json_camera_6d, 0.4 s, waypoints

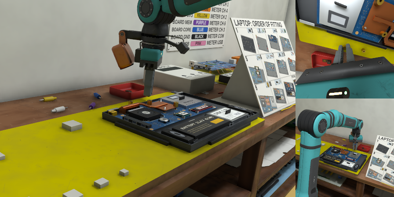R 1 -22 980, -11 96 27, -15 25 -96, 11. Camera 1086, 10 -96 -27
{"arm": {"position": [0.001, -0.022, 0.980], "rotation": [0.983, 0.141, -0.120, -0.152, 0.250, -0.956], "gripper": 0.011}}

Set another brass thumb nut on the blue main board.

{"arm": {"position": [0.015, -0.036, 0.952], "rotation": [0.654, -0.131, 0.745, 0.750, 0.246, -0.614], "gripper": 0.000}}
